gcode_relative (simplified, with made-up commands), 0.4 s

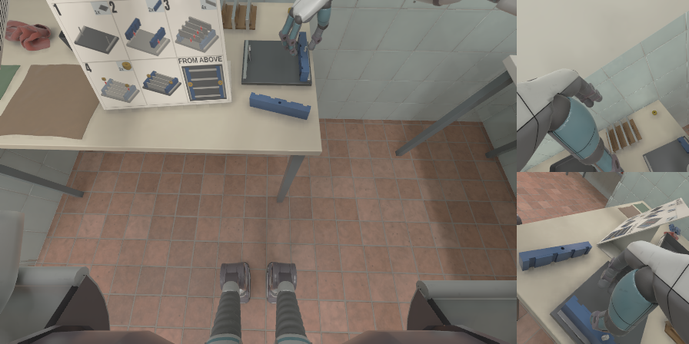R 769 -137 111, -1 0 -100, -30 95 0, 42, tips 21 26 153, 30 89 154, 6 89 154. L 864 0 587, 0 0 -100, -100 0 0, 119, tips 22 14 152, 30 -130 154, 6 -130 154. Base. Head 0 69. Camera 181 0 554, 36 0 -93, 0 -100 0

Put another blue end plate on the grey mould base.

T1 G91 G1 X-41.3 Y17.2 Z-1.0 A0.2 B-0.1 C14.6 S42.2
